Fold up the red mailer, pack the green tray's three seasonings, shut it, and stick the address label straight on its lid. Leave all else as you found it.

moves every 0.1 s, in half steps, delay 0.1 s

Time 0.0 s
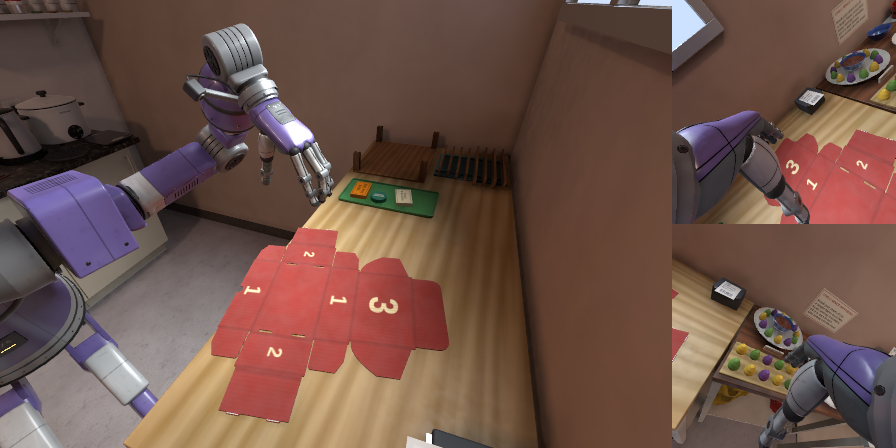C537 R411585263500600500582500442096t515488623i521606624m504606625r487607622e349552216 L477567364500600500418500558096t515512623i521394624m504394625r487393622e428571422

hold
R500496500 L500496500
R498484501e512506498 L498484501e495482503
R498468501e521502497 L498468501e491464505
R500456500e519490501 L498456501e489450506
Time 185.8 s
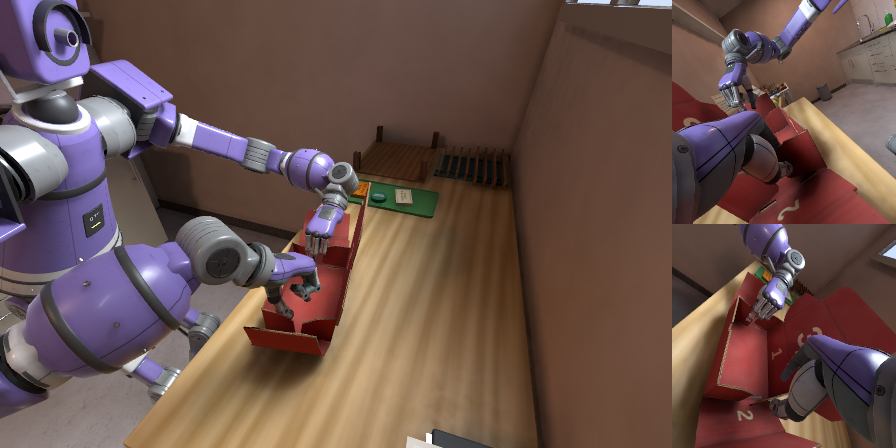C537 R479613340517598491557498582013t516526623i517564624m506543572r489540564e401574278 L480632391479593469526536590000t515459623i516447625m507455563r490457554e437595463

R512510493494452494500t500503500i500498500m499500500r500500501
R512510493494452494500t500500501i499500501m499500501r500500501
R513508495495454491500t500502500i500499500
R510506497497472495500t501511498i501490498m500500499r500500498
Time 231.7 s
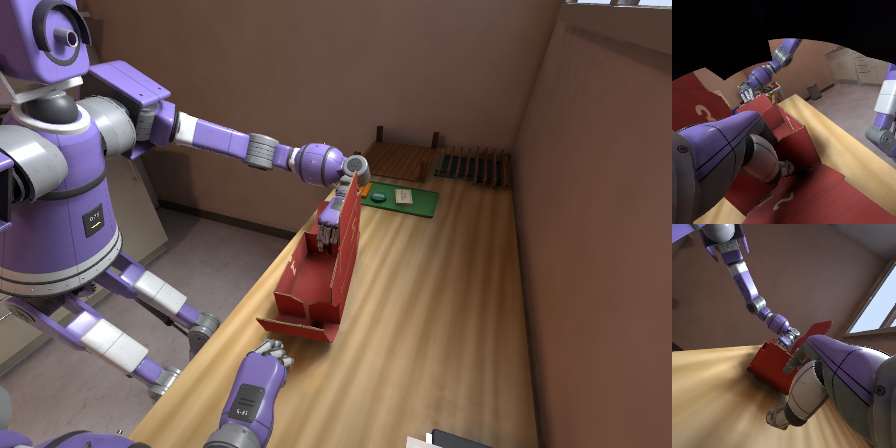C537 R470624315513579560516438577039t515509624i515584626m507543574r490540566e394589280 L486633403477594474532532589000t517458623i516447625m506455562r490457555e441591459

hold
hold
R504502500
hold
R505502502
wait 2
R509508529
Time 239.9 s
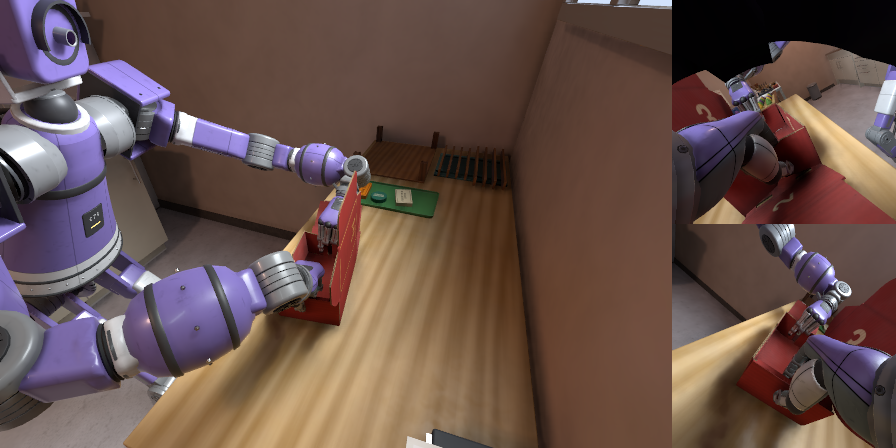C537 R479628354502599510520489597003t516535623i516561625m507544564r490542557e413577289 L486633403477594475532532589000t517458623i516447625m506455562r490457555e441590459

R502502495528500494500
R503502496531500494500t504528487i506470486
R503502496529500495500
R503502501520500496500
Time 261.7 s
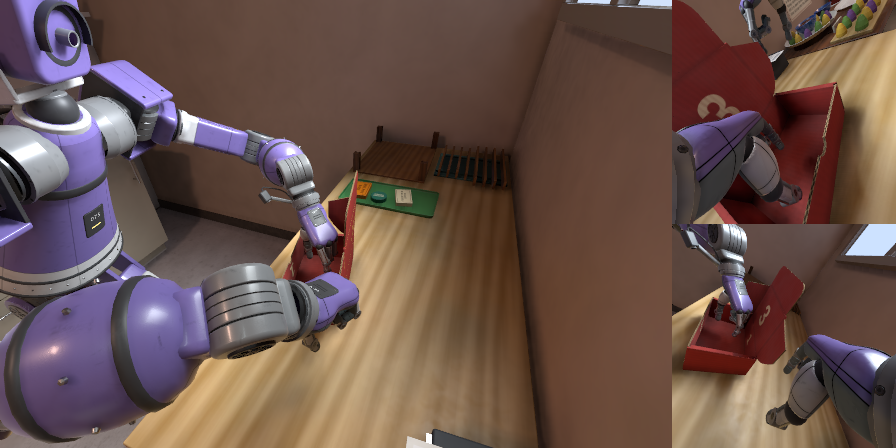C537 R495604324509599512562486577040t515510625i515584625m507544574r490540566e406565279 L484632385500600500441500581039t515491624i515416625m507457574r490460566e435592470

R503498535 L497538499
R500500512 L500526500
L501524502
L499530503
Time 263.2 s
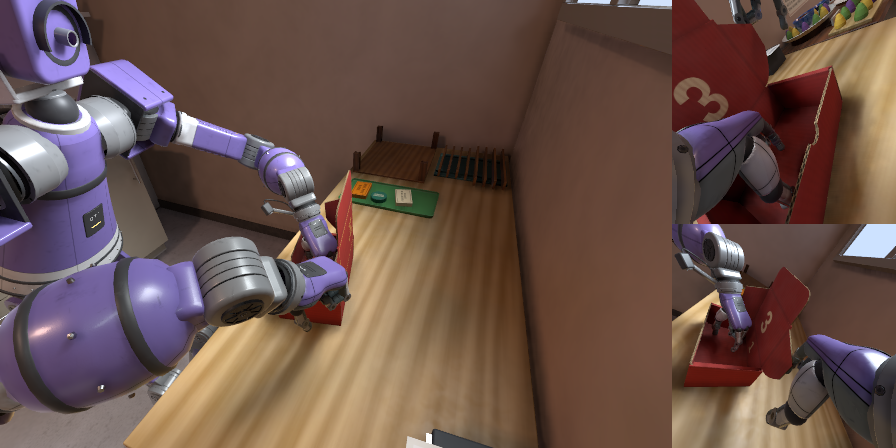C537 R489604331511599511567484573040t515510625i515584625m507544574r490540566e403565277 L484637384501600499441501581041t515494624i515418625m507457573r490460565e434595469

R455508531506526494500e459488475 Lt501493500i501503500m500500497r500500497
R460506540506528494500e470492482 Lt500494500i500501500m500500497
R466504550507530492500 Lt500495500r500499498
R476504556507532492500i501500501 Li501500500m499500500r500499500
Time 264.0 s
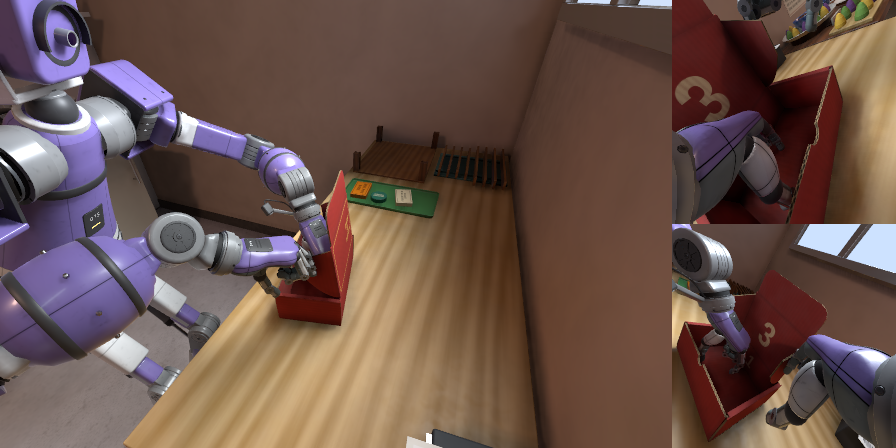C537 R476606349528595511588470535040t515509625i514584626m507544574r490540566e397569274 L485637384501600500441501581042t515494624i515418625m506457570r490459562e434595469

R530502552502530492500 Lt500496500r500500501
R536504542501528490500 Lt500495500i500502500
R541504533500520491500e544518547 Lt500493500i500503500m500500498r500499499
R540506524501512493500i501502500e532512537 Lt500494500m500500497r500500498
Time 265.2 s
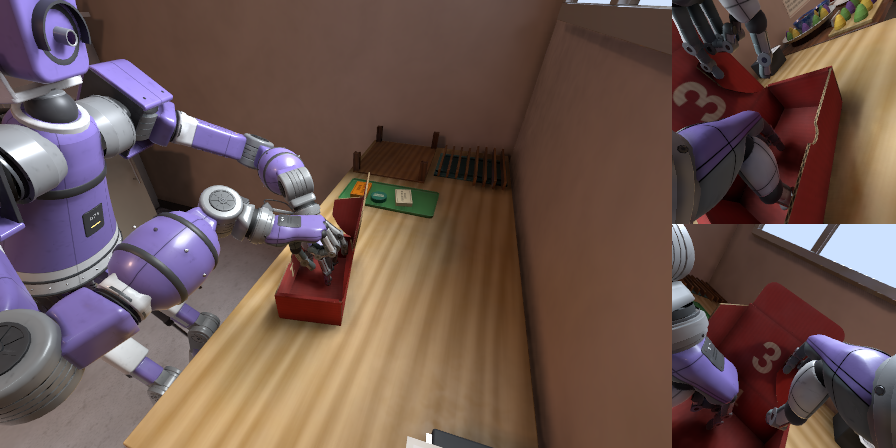C537 R491606364542591504590458509039t515509625i516584625m507544574r490540566e414579292 L484637384501600499442502581041t515494624i515418626m506457571r490459563e434594469

Ri499503500 Lt500494501i500502500
Lt500494500m500500499r500500499
R499502498 Lt500493500i500504500m500500498r500500498
R472498499500498504500 Lt501492500i501505500m500500497r500500497
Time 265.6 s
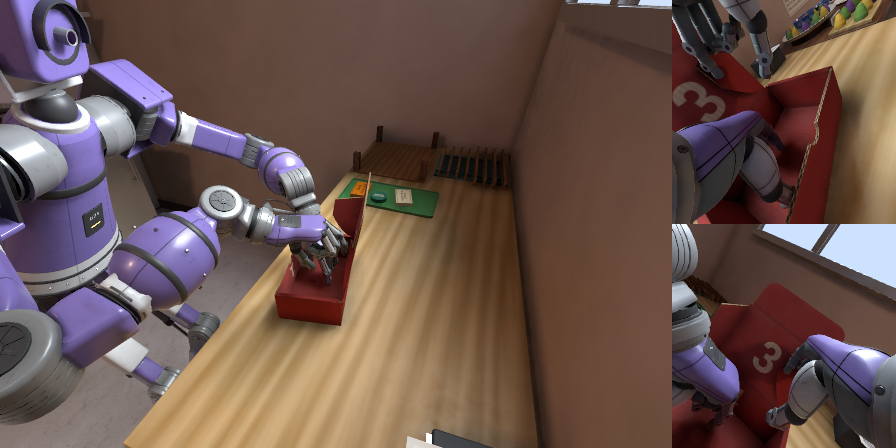C537 R491606364542591504590458509040t515509625i515585625m507544574r490540566e414579292 L484637384501600499442501581041t515494624i515418625m506457571r490459563e434594469

R443494499499494510500 Li501504500m500500497
R429492495493480524500i500502501 Lt500494500i500503500r500499498
R431492490489466538500t500499500i500500501e483442461 Lt500495500i500502500r500499500
R437490477486460549500t501504500i501493500m500500499r500500499 Lt500496500i500501500m500500501r500500501
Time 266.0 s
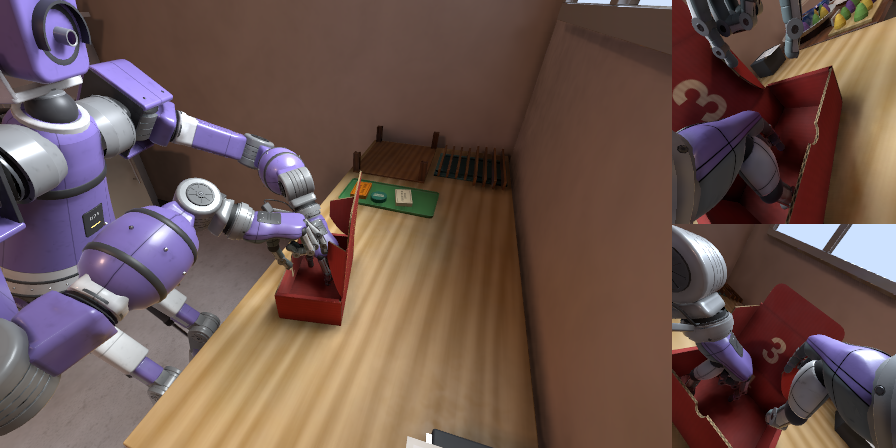C537 R478605363530595505593469520041t515509625i515587626m507544574r490540566e411577287 L484637384501600499442501581041t515494624i515417625m506457568r490459560e434594469

R445490462484460550500t500509499i501488499m500500497r500500497 L498526505
R460486435490472535500t500514499i501484499 L498498505t500497500i500499500m500500503r500501502
R472488406494482522500t500501500i499500500m500500501r500500501 L498464505t500500501i500496501m500500504r500501503
R477488392498490513500i500504500 L501422502t500504500i500495500m500500505r500501504
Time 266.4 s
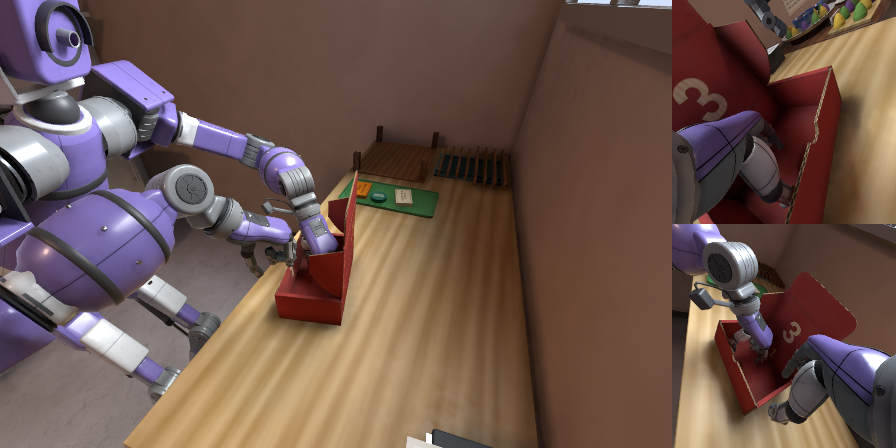C537 R466603352501600499590499544024t515519624i516573625m507544572r490540564e405565279 L484636385500600500442500581039t515491624i515416625m506457570r490459562e434594469

R480488388498494508500t500497500i500504500 L496400502
R480490388497494506500e421482459 L490400510501496502500r500500502
R482492391498496505500t500503500i500498500e425482468 L481412524504492503500t500501500
R483492398498496505500t500504500i500497500 L462438548505484504500
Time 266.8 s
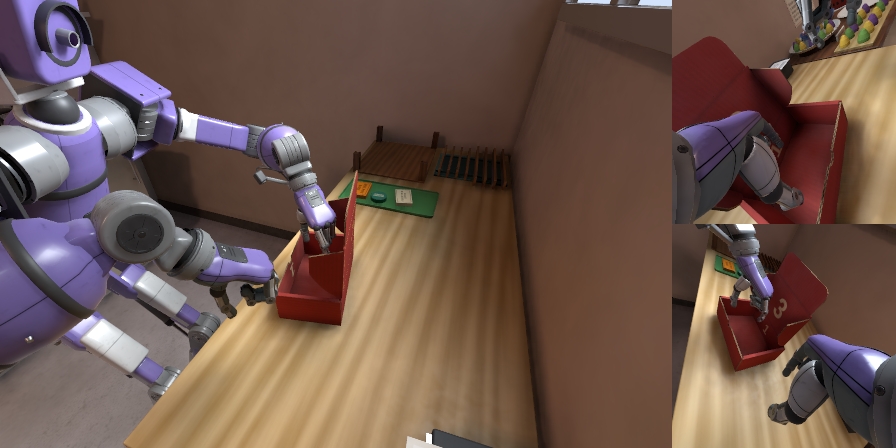C537 R461600327496600497587505548030t515516624i515578625m507544574r490540566e388561269 L483616387500600500440500580046t515495624i514411625m506457574r490460566e437587471

R483492402497496504500t500509499i500492499m500500498r500500498 L448468572507476508500
R485494419497496504500t499500500i499500500m499500500r499500500 L459488588507474508500
R490496440497496504500t500505500i500495500m500500499r500500499 L482496596506474506500e456470570
R494498464t500497501i500502501m500500501r500500501 L501500598506476506500
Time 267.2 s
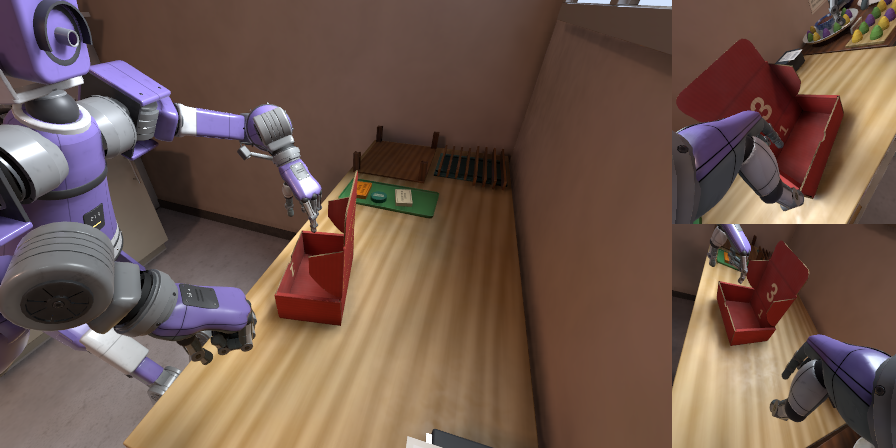C537 R458598308493600496586507551023t515521624i515574625m506544573r490540565e376559265 L474609403496600504427494568047t515496624i515411625m506457574r490460566e432582482

R499500489 L509500588503480505500
Rt500497500 L511500569502486504500
L510502552504490503500
L506502528503494501500
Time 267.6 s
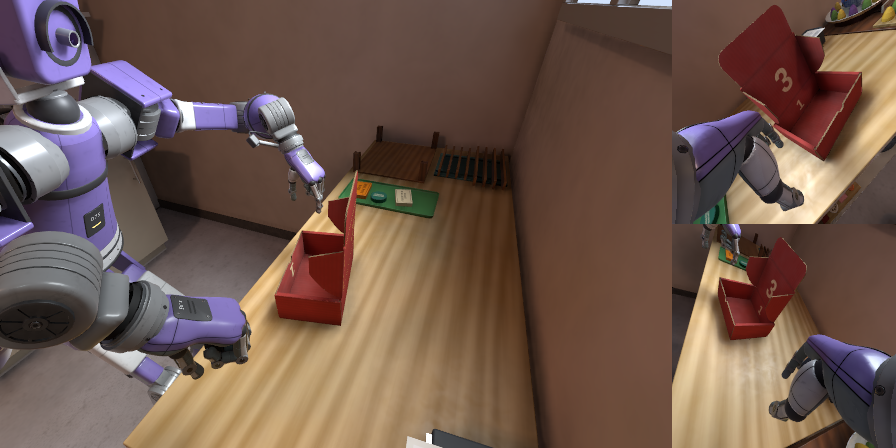C537 R458598305493600496585508551025t515519624i515574626m506544574r490540566e374559264 L476608420492600505419490558047t515496624i515411625m506457574r490460566e423576494

hold
hold
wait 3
R497500499
hold
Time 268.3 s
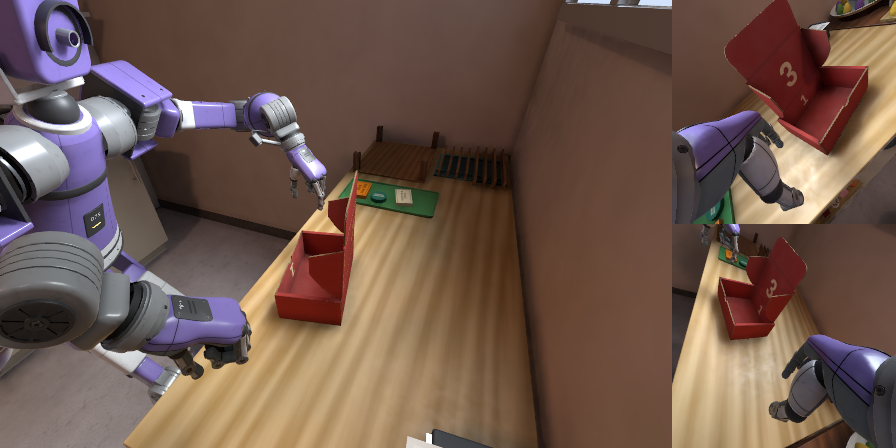C537 R458598305493600496585509551025t515519624i515574626m506544574r490540566e374559264 L476609423492599506418490556047t515496624i515411625m506457574r490460566e421575496

R498500501
hold
R500500500
hold
Lt500501500i501497500m500500503r500500501
Lt500506501i503492501m499499518r500501512
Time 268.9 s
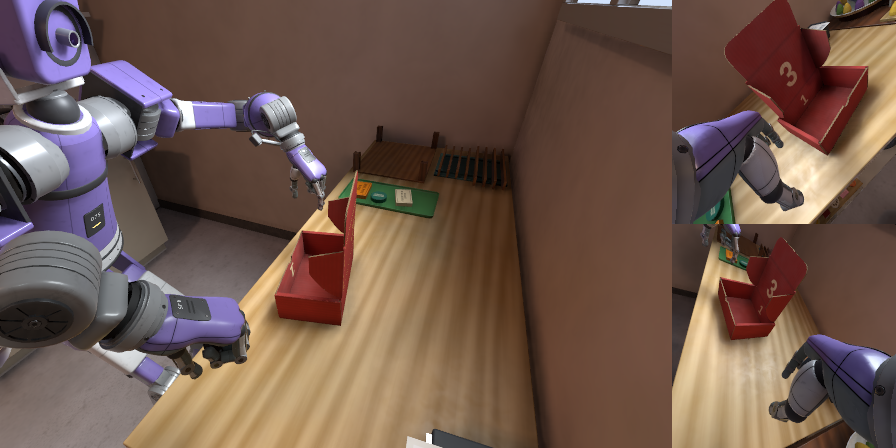C537 R457598305493600496585509551025t515519624i515574626m506544574r490540566e374559264 L476609422492599506418490556047t515496624i515411625m506457574r490460566e421575496

Lt500512500i505488500m498480540r499492536
Lt500514499i505490500m498450545r497458553
Lt500510498i504492498m499441530r498441542
Li502495499m500456511r499445518
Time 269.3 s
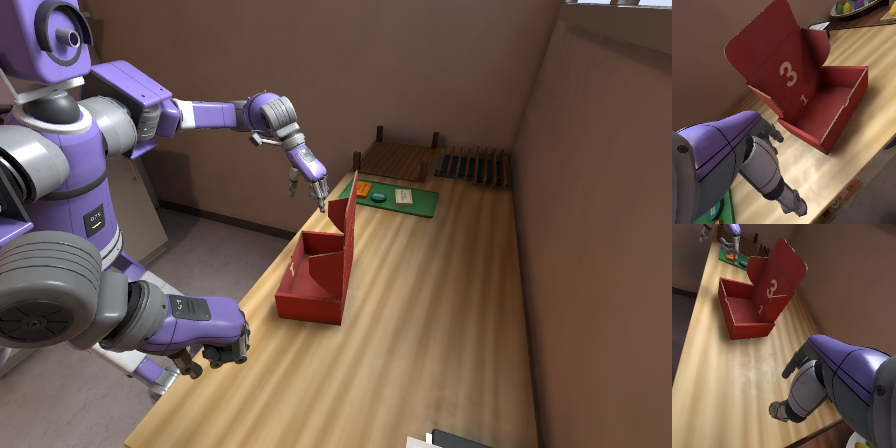C537 R457598305493600496585509551025t515519624i515574626m506544574r490540566e374559264 L476609422492599506418490556073t515507624i519399625m504438615r489451604e421575496

Lm500480500r500474502
Lr500487498
Lr500494499
Lm500499500
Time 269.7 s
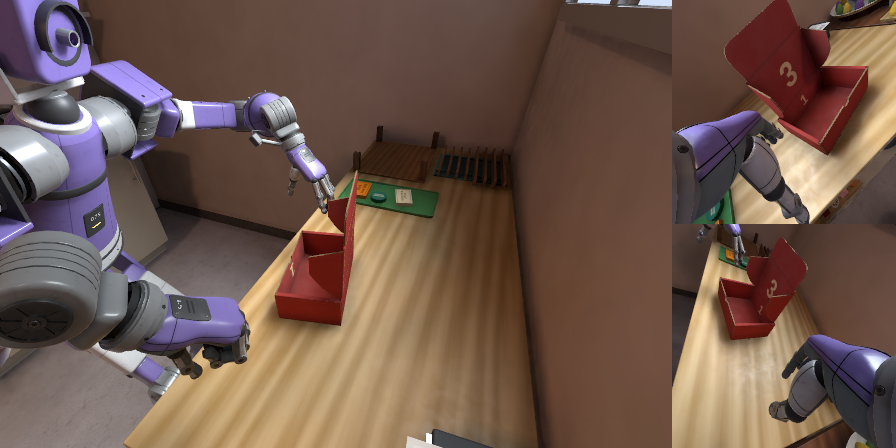C537 R457598305493600496585509551025t515519624i515574626m506544574r490540566e374559264 L476609422492599506418490556096t515512623i521394624m504394625r488398623e421575496

hold
hold
B500502499
B501506495
B502513489
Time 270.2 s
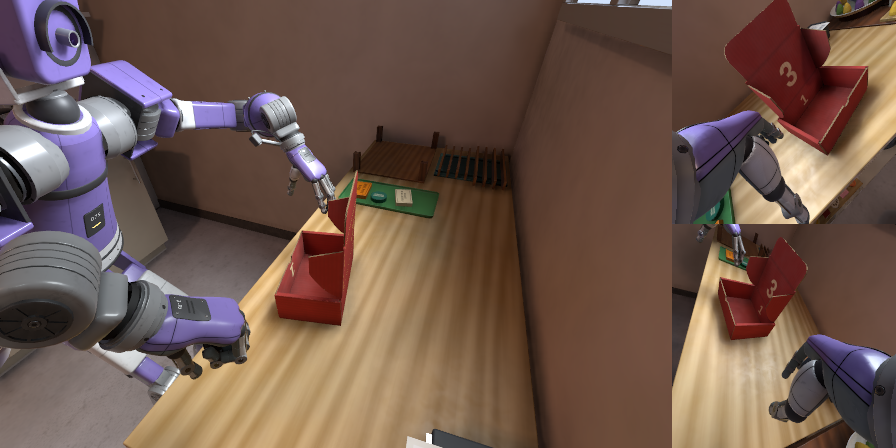C537 R457598305493600496585509551025t515519624i515574626m506544574r490540566e374559264 L476609422492599506418490556096t515512623i521394624m504393625r488394622e422575496

B503520483
B503526478
B504531475
B504532474
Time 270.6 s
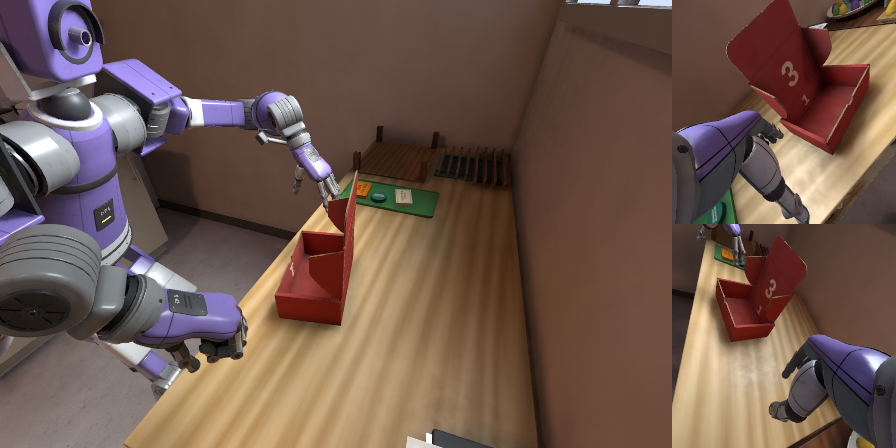C537 R455598308492600496588508547025t515519624i515574626m506544574r490540566e370559271 L480609424492599507421490560096t515512623i521394624m504393625r488394622e429575500

B504533473
B504531474
B504528476
B503523480
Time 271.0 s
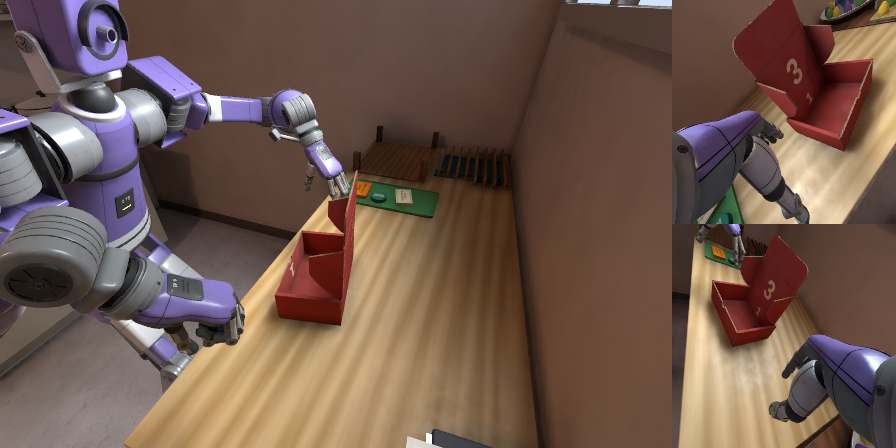C537 R453598313492600497591509540025t515519624i515574626m506544574r490540566e365559283 L487609427492599507426490566096t515512623i521394624m504393625r488394622e442575506

B502516486
B501510492
hold
hold
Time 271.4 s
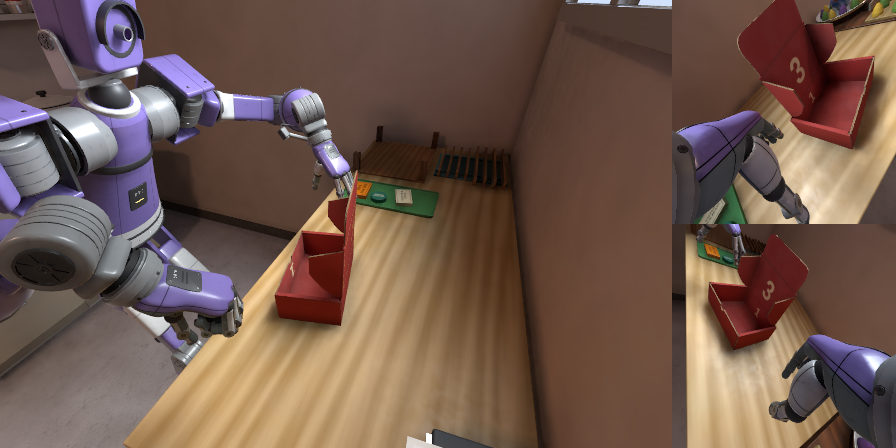C537 R452598316492600497593509536025t515519624i515574626m506544574r490540566e363559290 L491609428493599507429490569096t515512623i521394624m504393625r488394622e450575510

hold
hold
hold
L514502529499494498500t500494501i500501500m500502500r500501500
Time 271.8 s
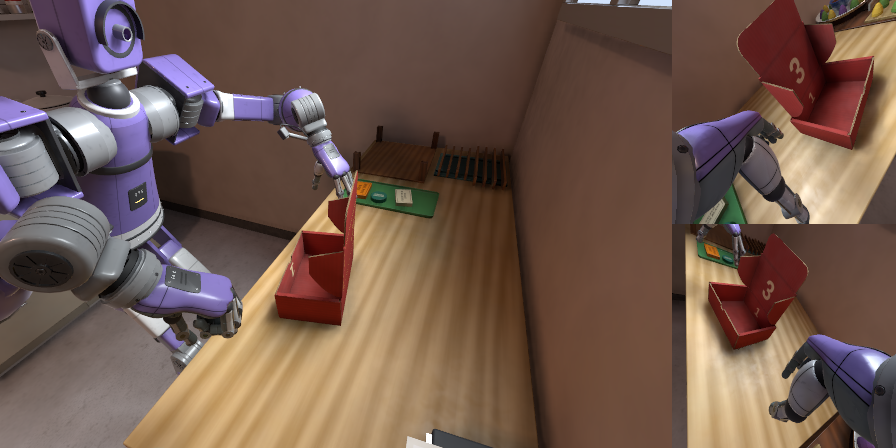C537 R452598316492600497593509536025t515519624i515574626m506544574r490540566e363559290 L491609428493599507429490569096t515512623i521394624m504393625r488394622e449575510

L525504559499488498500t500488501i500507501m500508500r500507500
L533504578498484496500t500484501i500512501m500512500r500511500
L538504586498482496500t500488500i500514500m500512500r500511500
L541504592498480496500t500494500i500511500m500512500r500511500
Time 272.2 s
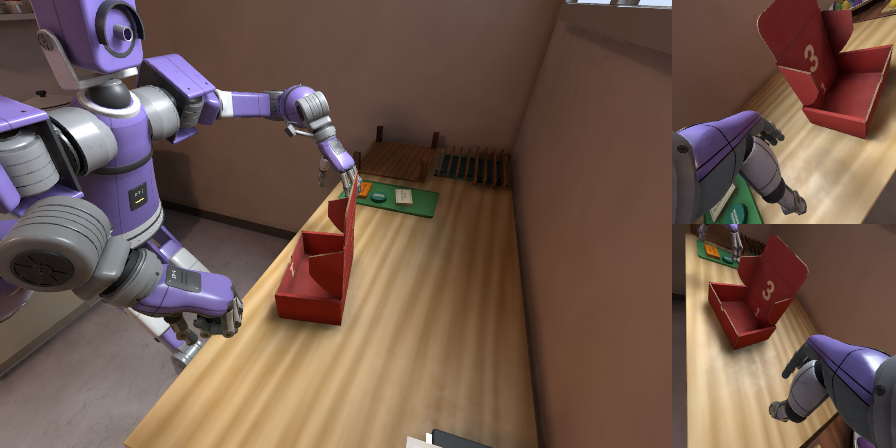C537 R452598316492600497593509536025t515519624i515574626m506544574r490540566e363559290 L495609439494600506424491564084t515501624i521402625m504401625r488400622e444571516

L541504592497480495500t500495500i500502500m500502500
L541506592497480495500t500490500i500504500m500503500
L540506590498480496500t500500501i500501500m500502500
L540504590498480496500t500503500
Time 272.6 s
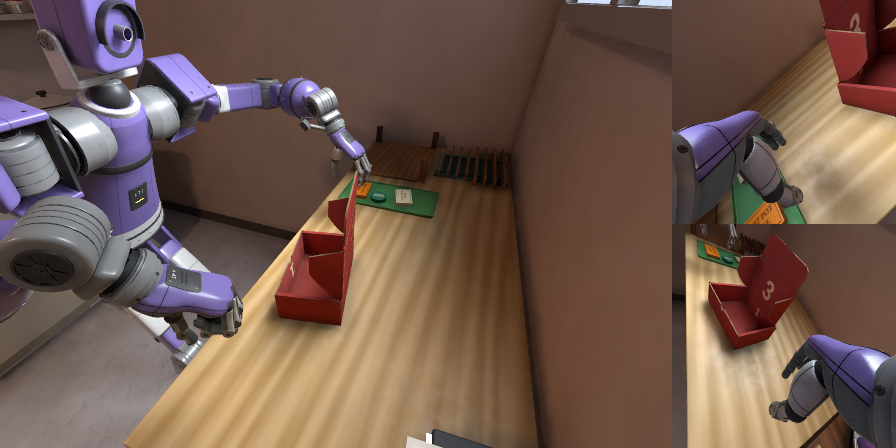C537 R452598316492600497593509536025t515519624i515574626m506544574r490540566e363559290 L504610459496600503415495552066t515491624i521411625m504409625r488411622e434564525

L540504590498480496500t500505500
L536504583498482496500
L533506578498484496500
L529504566498486496500
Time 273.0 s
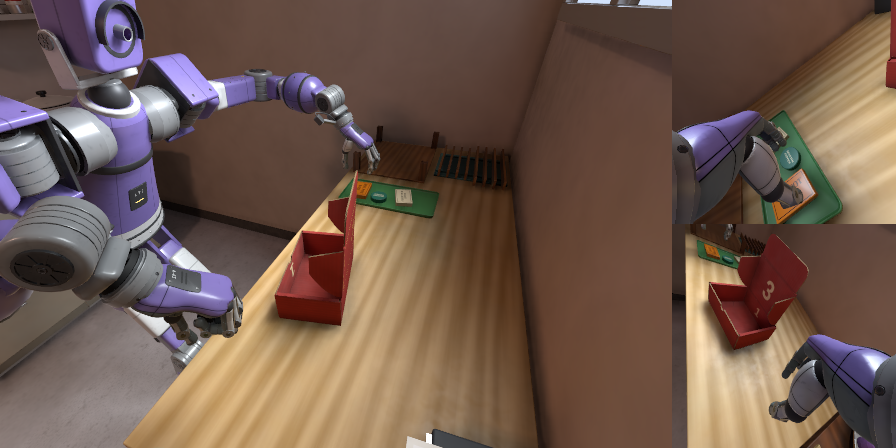C537 R452598316492600497593509536025t515519624i515574626m506544574r490540566e363559290 L513611478498600501408498539067t515494624i521412625m504412625r488411622e429558528

L524504553499488498500
L515502531
hold
hold
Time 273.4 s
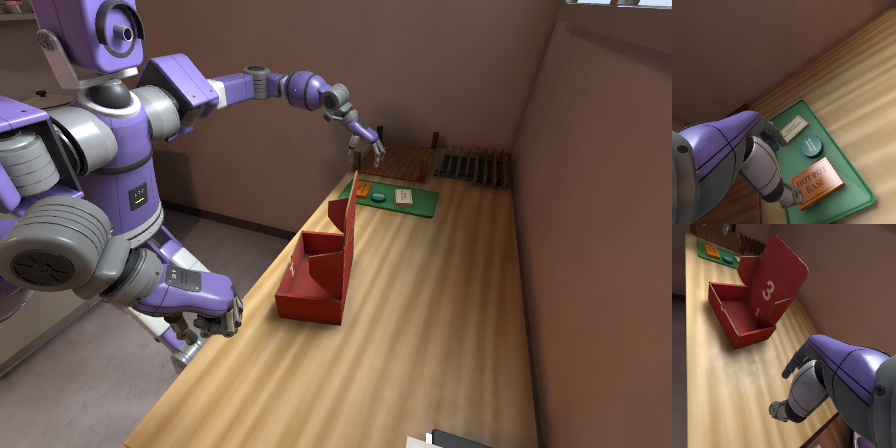C537 R452598316492600497593509536025t515519624i515574626m506544574r490540566e363559290 L518612489499600500405500531067t515494624i521412625m504412625r488411622e428557529

hold
hold
hold
L499500498
hold
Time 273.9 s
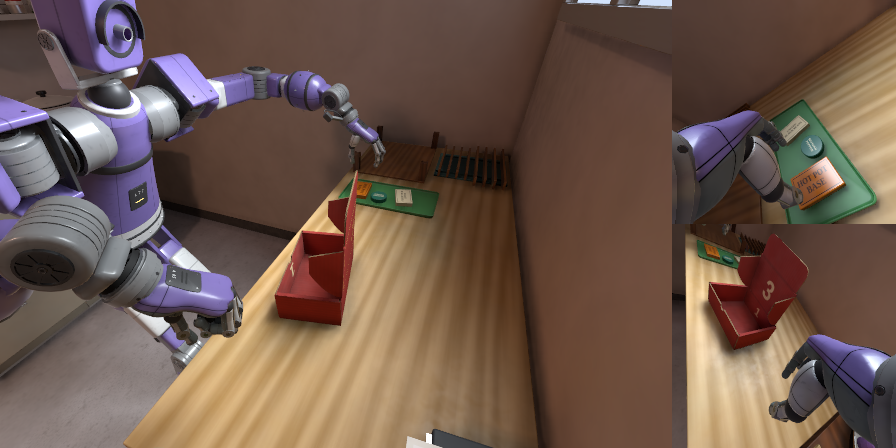C537 R452598316492600497593509536025t515519624i515574626m506544574r490540566e363559290 L518612489499600500405500531067t515494624i521412625m504412625r488411622e428557529

hold
hold
L498522501
L498548501500498500500
L498568501
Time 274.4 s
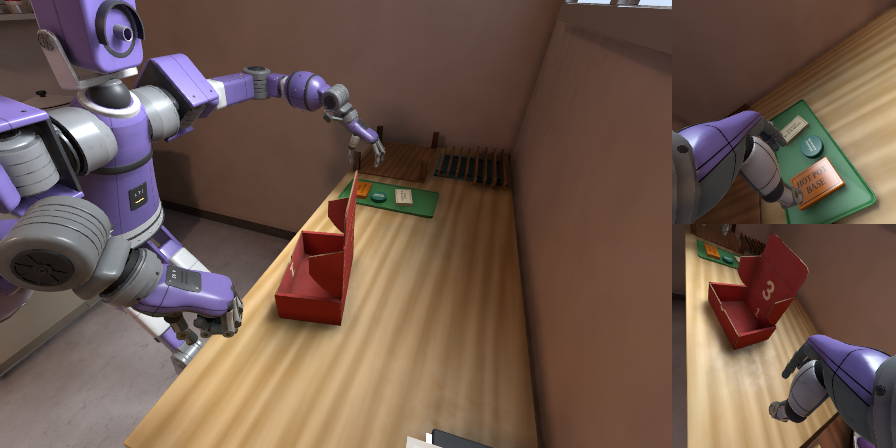C537 R452598316492600497593509536025t515519624i515574626m506544574r490540566e363559290 L518614489500600500405500531067t515494624i521412625m504412625r488411622e428557529

L500572500
L500570500
L498560501
L497548499
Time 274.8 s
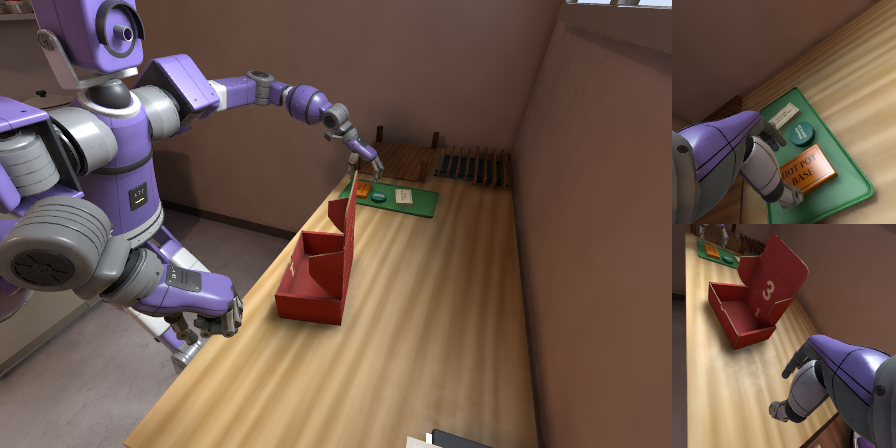C537 R452598316492600497593509536025t515519624i515574626m506544574r490540566e363559290 L518629489499600500405500531067t515494624i521412625m504412625r488411622e430562528

L500534500
L502518499
L500506500
hold
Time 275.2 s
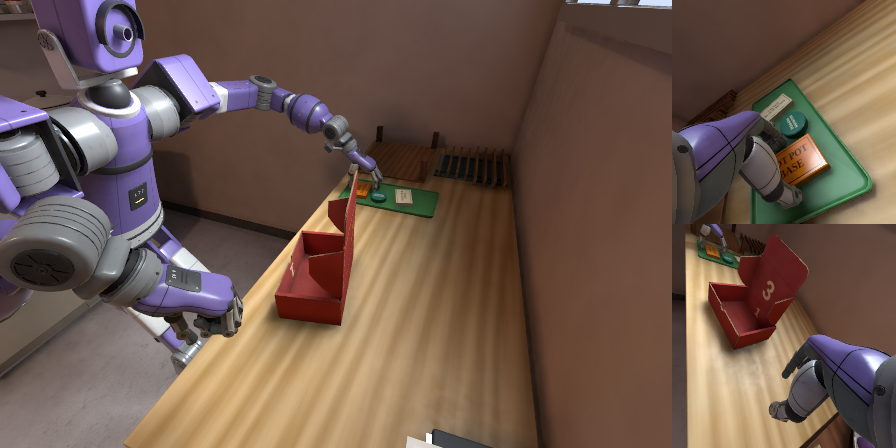C537 R452598316492600497593509536025t515519624i515574626m506544574r490540566e363559290 L518637489499600500405500531067t515494624i521412625m504412625r488411622e431565527

Lt500498500i500503500m500503500r500502500
Lt500492500i500509500m500508500r500507500
Lt500488500i500512500m500512500r500511500
Lt500499500i500501500m499500500r499507500
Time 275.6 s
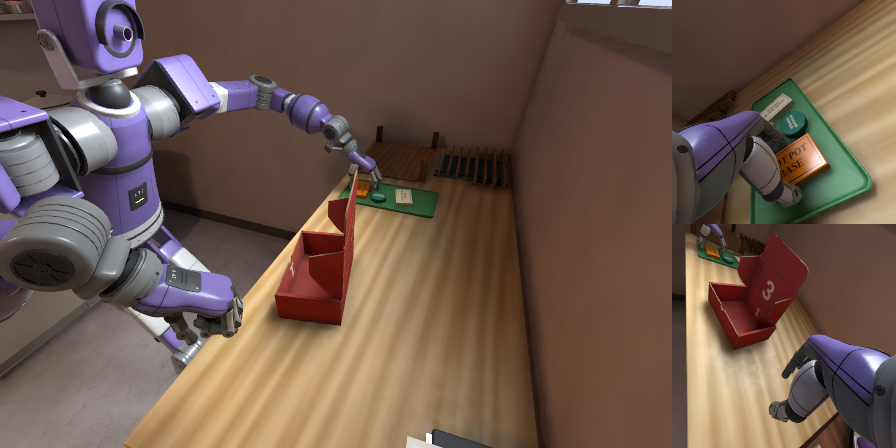C537 R452598316492600497593509536025t515519624i515574626m506544574r490540566e363559290 L517637489499600500405500531057t515490625i521418625m504417625r488416622e431565527

Lt500496500i500501500m500499500r500505500
Lt501491499i500503499m500500499r500501499
Lt501488499i500506500m500503500r500502499
Lt500490499
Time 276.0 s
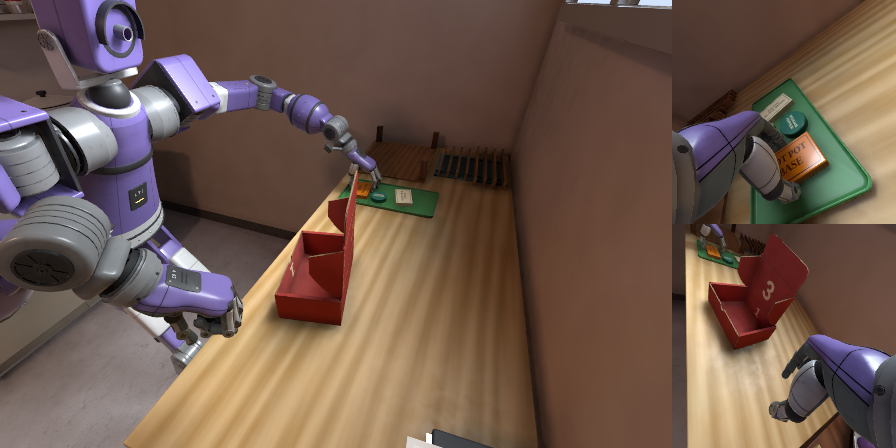C537 R452598316492600497593509536025t515519624i515574626m506544574r490540566e363559290 L517637489499600500405500531053t516487624i521420625m504419625r488420622e431565527

Lt500489499i500508500m500504500
Lm500504499
Lt500488499i500508499m500504499
L500496500
L500472500
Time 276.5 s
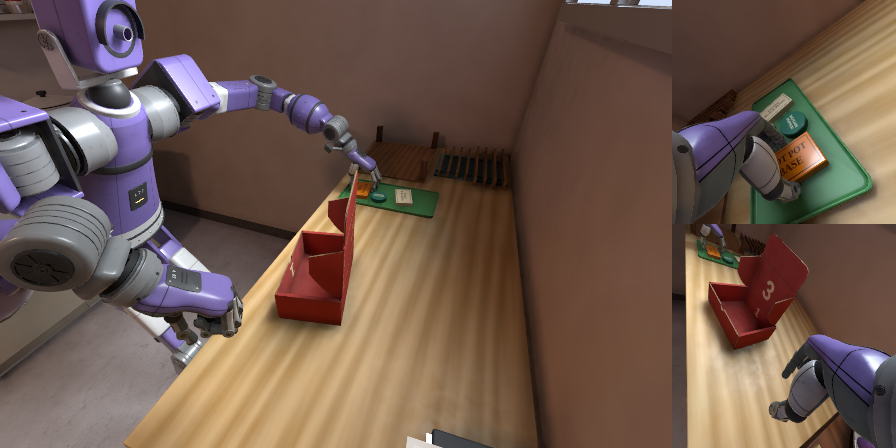C537 R452598316492600497593509536025t515519624i515574626m506544574r490540566e363559290 L517637489499600500405500531051t516487624i521421625m504420625r487421621e431565527

L499442498
L496414493
L488402482500498500500
L467422452501496502500
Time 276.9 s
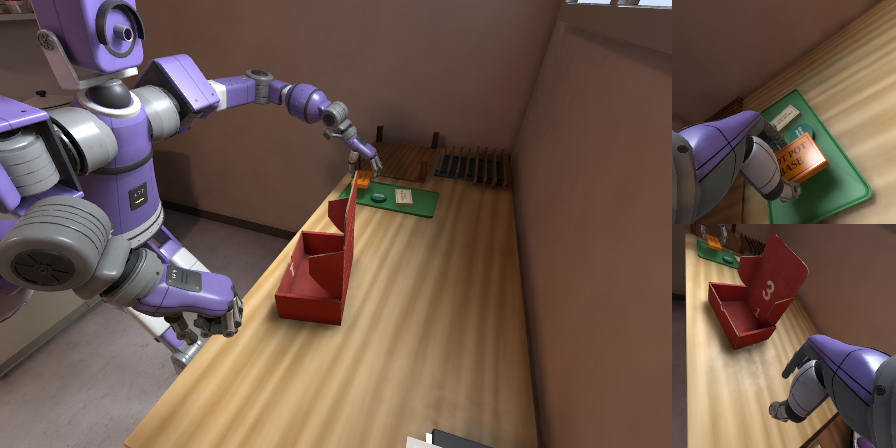C537 R452598316492600497593509536025t515519624i515574626m506544574r490540566e363559290 L517622488500600500405500530051t515487625i521421625m504420625r487421621e429560528

L448452421500494504500
L436474403501494506500
L434488399501494506500
L433494398501494506500e530530484
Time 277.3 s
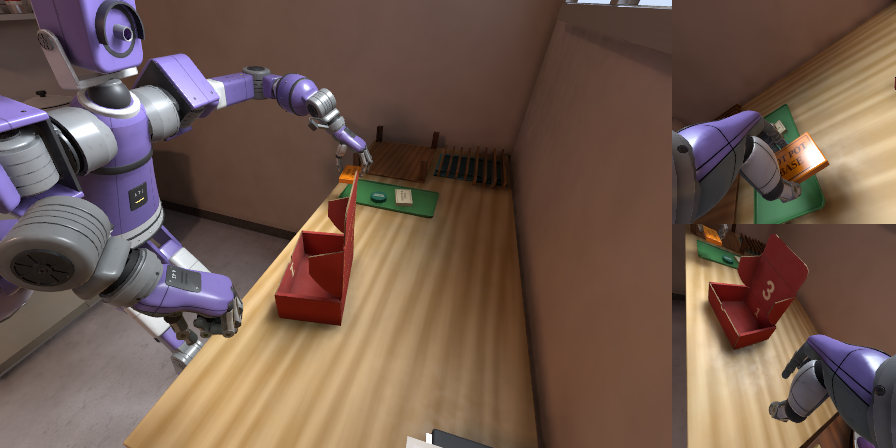C537 R452598316492600497593509536025t515519624i515574626m506544574r490540566e363559290 L505613471497600501404497526051t515487625i521421625m504420625r487421621e428557529

L431496394501494506500
L433494398501494506500
L433494398501494506500
L434494399501494506500
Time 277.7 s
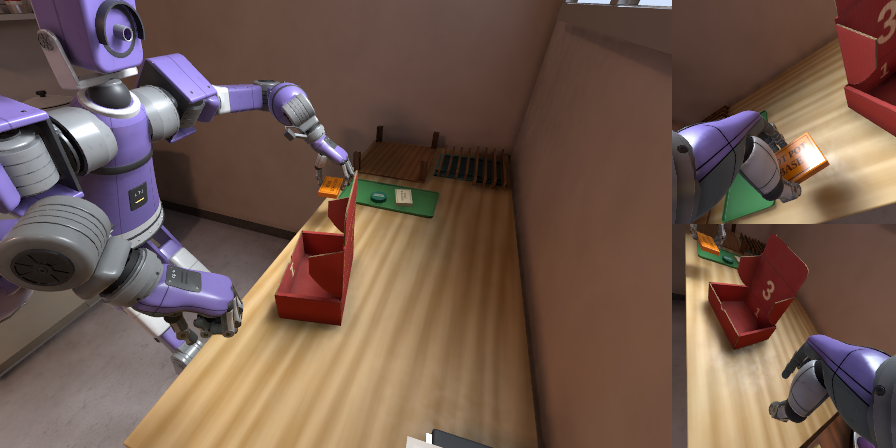C537 R452598316492600497593509536025t515519624i515574626m506544574r490540566e363559290 L490612448493600502403493521051t515487625i521421625m504420625r487421621e436566523

L433494398501494506500
L436496396501494506500e573556396
L441496391500496504500t499488498e574536385
L451500385501498502500e574502377
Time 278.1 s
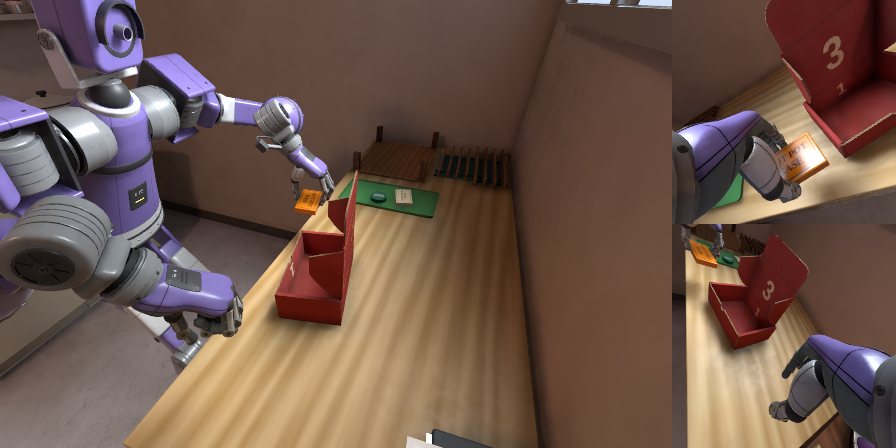C537 R452598316492600497593509536025t515519624i515574626m506544574r490540566e363559290 L476610425489599502402489517051t515487625i521421625m504420625r487421621e452580505

L464502380500498500500e571476375
L477502378499500498500e558456377
L480504376498500496500e546442375
L488506377497500495500e533434377
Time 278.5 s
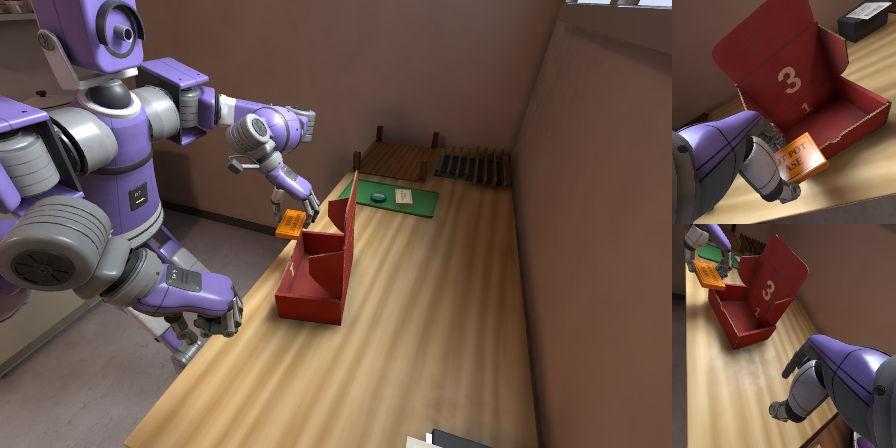C537 R452598316492600497593509536025t515519624i515574626m506544574r490540566e363559290 L468611399490600502402490516051t515487624i521421625m504420625r487421621e467576478

L500508384499500494500e516454384
L532510408499500494500e503482418
L563514432497500490500e498496455
L571514459495502491500
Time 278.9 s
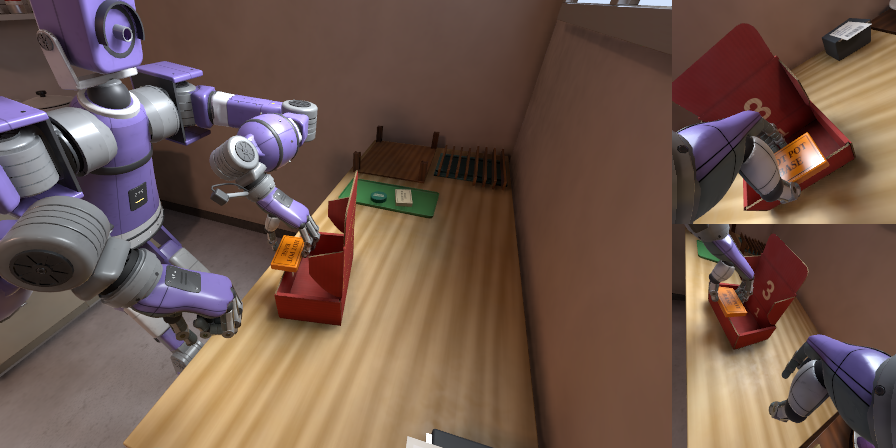C537 R452598316492600497593509536025t515519624i515574626m506544574r490540566e363559290 L472613376495600502401495515051t515487624i521421625m504420625r487421621e471567454

L563510477496502493500
L535506492
L513502500
hold
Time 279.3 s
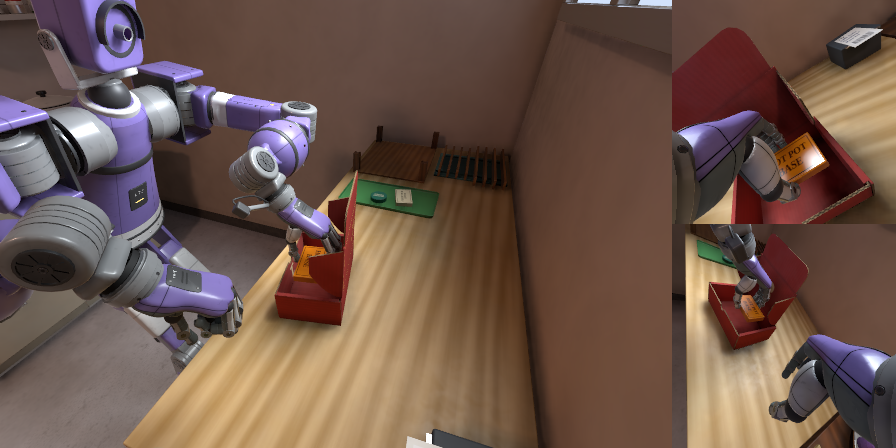C537 R452598316492600497593509536025t515519624i515574626m506544574r490540566e363559290 L483615372499600500401499516051t515487624i521421625m504420625r487421621e471567451

hold
L500532500
L500564500
L500578500e493536499
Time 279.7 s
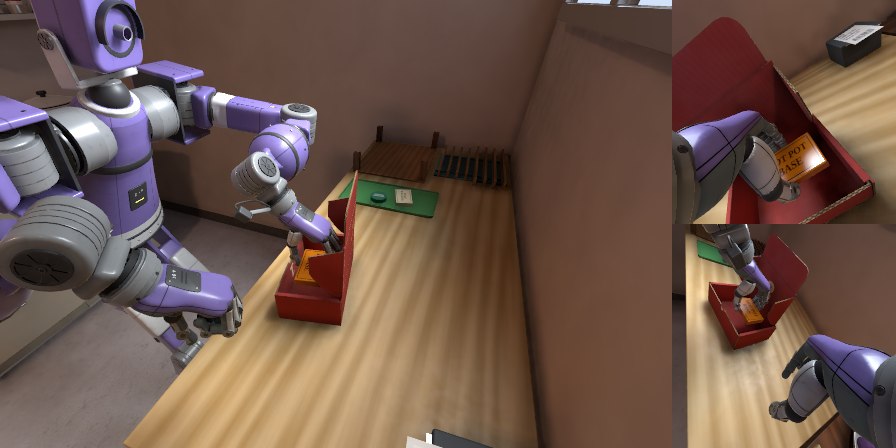C537 R452598316492600497593509536025t515519624i515574626m506544574r490540566e363559290 L483620372499600500401499516051t515487624i521421625m504420625r487421621e470569451

L500576500499498498500t501488499i499507499e493532495
L500564500
L500546500500500500500t501491500i500505500m500502500r500501500
L500522500t500497500i500502500m500501500
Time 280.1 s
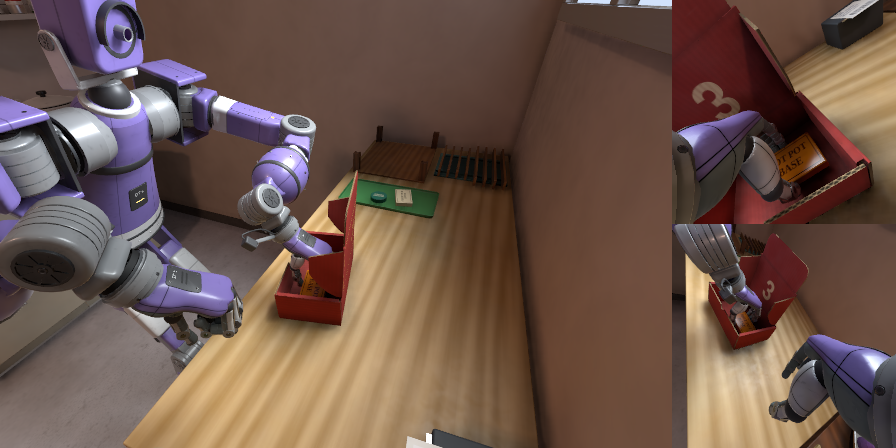C537 R452598316492600497593509536025t515519624i515574626m506544574r490540566e363559290 L483635372500600500401500515051t515487624i521421625m504420625r487421621e469576451

L500508500t499500500i501500500m500499500r500499500
L500500500t499501500i500499500m500499500r500498500
Lt500502500i500498500m500498500r500497500
Lt500502500i500497500m500497500r500497500
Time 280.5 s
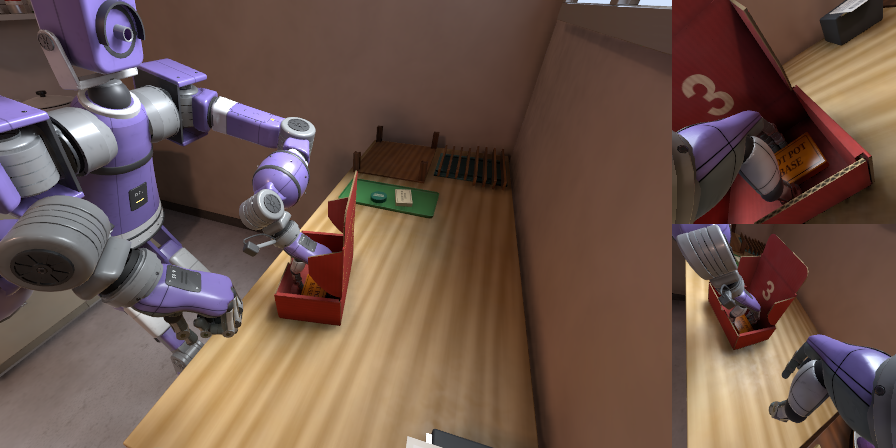C537 R452598316492600497593509536025t515519624i515574626m506544574r490540566e363559290 L483637372500600500401500515054t514489624i521419625m504419625r487419621e468578450

Lt500504500i500495500m500495500r500495500
Lt500503500
hold
hold
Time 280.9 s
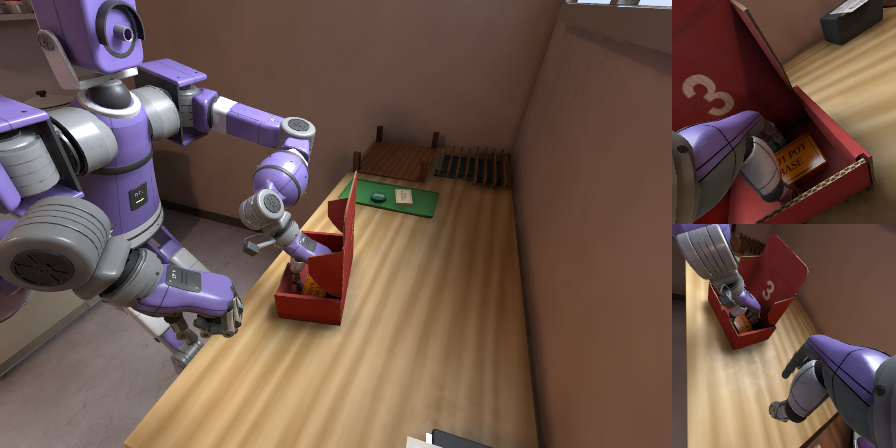C537 R452598316492600497593509536025t515519624i515574626m506544574r490540566e363559290 L483637372500600500401500515063t515492624i521414626m504414625r487414621e468578450

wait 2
L500470500
L500438500
L498412501e512452500
L490398503e512444500
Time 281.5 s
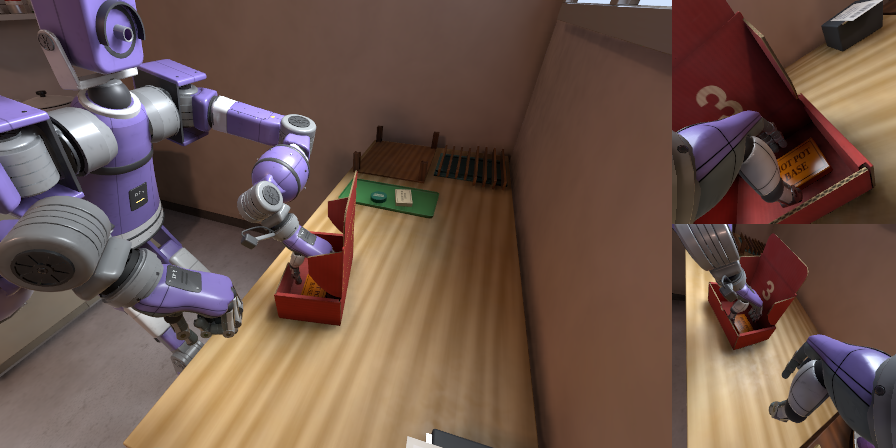C537 R452598316492600497593509536025t515519624i515574626m506544574r490540566e363559290 L483630372500600500401500515063t515493624i521414626m504414625r487414621e469575451

L455416513501500506500e507462505
L422446529501500511500e504482511
L426476561503500510500e503494535
L450490591503500510500e504482575
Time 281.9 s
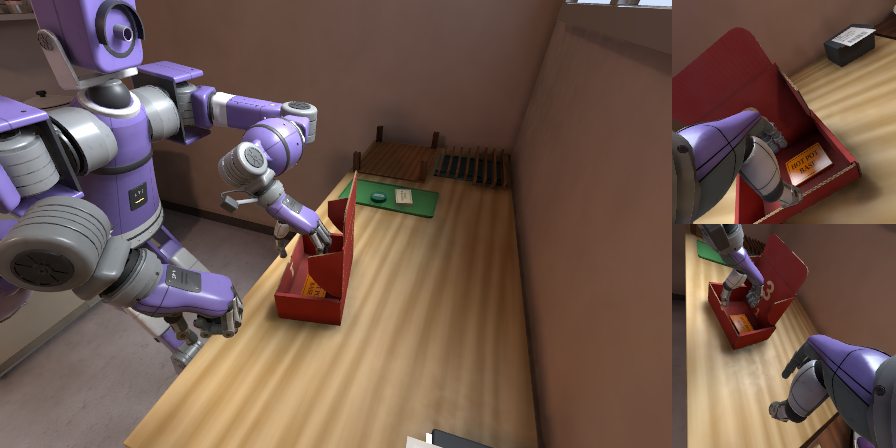C537 R452598316492600497593509536025t515519624i515574626m506544574r490540566e363559290 L474613375496600500401496515063t515493624i521414626m504414625r487414621e471567452

L483496612502500508500e499470607
L508498623502500508500e487476630
L517498627e471486639
L521496623501500506500e456486640
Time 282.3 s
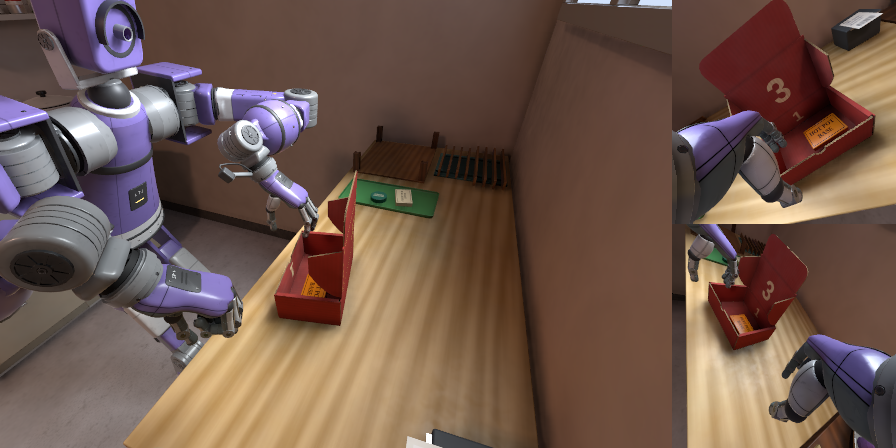C537 R452598316492600497593509536025t515519624i515574626m506544574r490540566e363559290 L468611398491600501402491516063t515493624i521414626m504414625r487414621e470563474

L538496616
L560498606i500499500m500499500r500499500
L583500589501498497500
L597502573t500501500i500498500m500498500r500498500
